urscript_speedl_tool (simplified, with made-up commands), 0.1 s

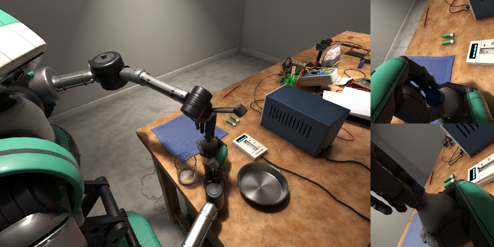R 26 519 516, -51 5 86, 86 -1 52, 11, tips 16 24 122, 21 56 124, 7 45 122, -12 53 120, -28 67 109. L 43 460 484, 0 100 1, -24 1 -97, 23, tips 15 -24 125, 20 -63 126, 4 -60 126, -12 -55 122, -27 -58 109. Camera 594, -6 64 76, 100 9 0

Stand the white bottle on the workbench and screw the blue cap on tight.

right: speedl(in_tool([0.000, 0.000, 0.000, 0.00, 0.00, 0.00]), a=5)
right: rq_move(255)
right: set_thumb([0.000, 0.000, 0.000])
right: set_index([0.000, 0.000, 0.000])
right: set_middle([0.000, 0.000, 0.000])
right: set_ring([0.000, 0.000, 0.000])
right: set_little([0.000, 0.000, 0.000])
left: speedl(in_tool([0.001, -0.007, 0.001, 0.01, 0.00, 1.63]), a=5)
left: rq_move(234)
left: set_thumb([-0.006, -0.012, -0.020])
left: set_index([0.004, 0.010, -0.007])
left: set_middle([0.000, 0.000, 0.000])
left: set_ring([0.000, 0.000, 0.000])
left: set_little([0.000, 0.000, 0.000])
